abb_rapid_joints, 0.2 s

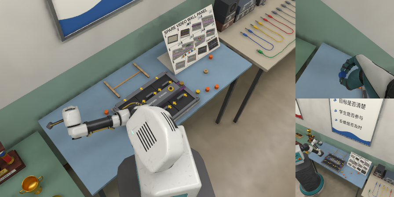R joints -7 37 113 -1 -98 81, 353 -473 143, 0 0 -100, 27 -96 1, 16, tips 15 32 124, 25 62 126, 6 63 125, -10 43 56, -22 42 51. Torso joints 437. Base. Camera 89 289 1367, -10 -56 -82, -98 19 -1
MoveAbsJ [-6.7,36.6,113.5,-0.7,-98.3,81.2], vmax, fine, tool0;
g_MoveTo 16.2;
Set_thumb [14.8,31.6,124.2];
Set_index [24.7,62.5,125.7];
Set_middle [5.6,63.1,124.9];
Set_ring [-9.8,42.6,55.9];
Set_little [-21.8,41.8,51.1];
Set_torso [436.9];
Set_base [0.0,0.0,0.0];

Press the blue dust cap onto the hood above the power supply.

MoveAbsJ [-6.9,36.3,114.8,-0.6,-100.0,81.5], vmax, fine, tool0;
g_MoveTo 1.5;
Set_thumb [17.1,53.5,116.4];
Set_index [22.0,50.5,121.4];
Set_middle [6.1,54.0,121.0];
Set_ring [-9.9,43.1,55.6];
Set_little [-21.5,42.0,51.2];
Set_base [0.0,-0.1,0.0];
